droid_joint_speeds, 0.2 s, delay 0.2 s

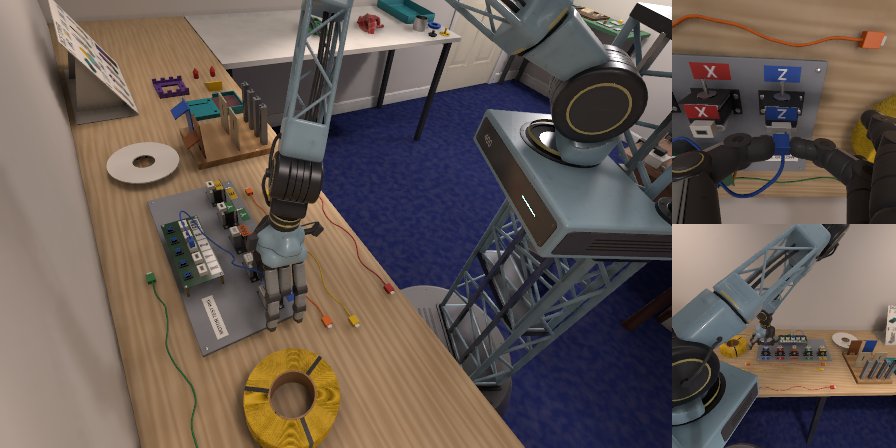R joints 24 60 41 120 -99 26 -24, 636 131 83, 18 13 -97, -45 89 4, 13, tips 0 -21 157, 30 95 176, 0 15 160, -30 95 176. Torso joints 665. Base. Camera 601 589 762, -14 -68 -72, -99 7 12

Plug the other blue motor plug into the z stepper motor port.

[-0.02, 0.04, 0.00, -0.04, 0.09, 0.02, -0.08, 1.00, 0.000, 0.006, 0.000, 0.000, -0.011, 0.003, 0.000, 0.000, 0.000, 0.000, -0.011, 0.004, 0.000, 0.000, 0.000, 0.00]
